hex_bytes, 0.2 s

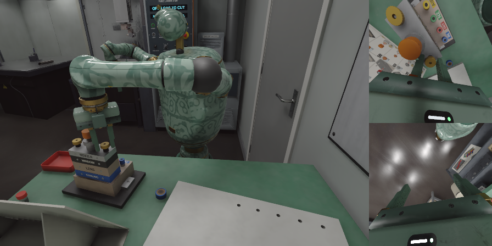R -409 311 1126, 0 100 0, 61 0 -79, 110. L -244 310 494, 0 100 0, 90 0 44, 31. Base. Camera 497, -1 44 90, 100 2 0

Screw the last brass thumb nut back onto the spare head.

8008008008008008000007FC7FA80B7FD804260B7C800800800
